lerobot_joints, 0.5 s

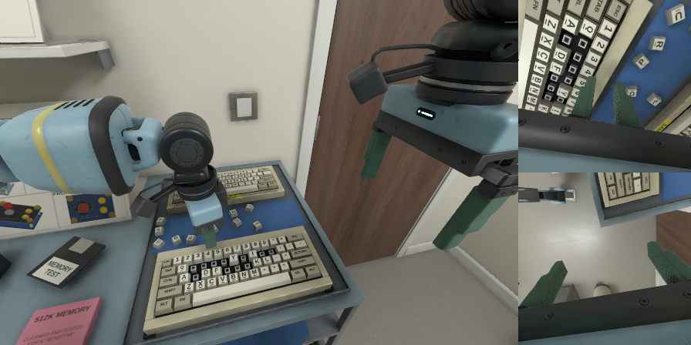R joints 154 42 -94 112 -55 99 -31, 389 -175 231, -1 0 -100, 97 22 -1, 110. L joints 131 30 -99 105 103 -86 11, 467 103 60, 0 0 -100, 89 45 -1, 25. Torso joints 412. Camera 199 0 400, 82 0 -57, 0 -100 0
{"right_j1.pos": 154.3, "right_j2.pos": 42.1, "right_j3.pos": -93.7, "right_j4.pos": 112.0, "right_j5.pos": -55.0, "right_j6.pos": 99.5, "right_j7.pos": -30.9, "right_grip.pos": 100, "left_j1.pos": 131.4, "left_j2.pos": 29.6, "left_j3.pos": -98.7, "left_j4.pos": 105.3, "left_j5.pos": 102.9, "left_j6.pos": -85.5, "left_j7.pos": 11.0, "left_grip.pos": 23, "t1.pos": 411.6}

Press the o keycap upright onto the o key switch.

{"right_j1.pos": 154.3, "right_j2.pos": 42.1, "right_j3.pos": -93.8, "right_j4.pos": 112.1, "right_j5.pos": -55.0, "right_j6.pos": 99.4, "right_j7.pos": -31.0, "right_grip.pos": 100, "left_j1.pos": 128.5, "left_j2.pos": 26.7, "left_j3.pos": -99.6, "left_j4.pos": 93.2, "left_j5.pos": 101.1, "left_j6.pos": -85.3, "left_j7.pos": 13.8, "left_grip.pos": 23, "t1.pos": 411.9}
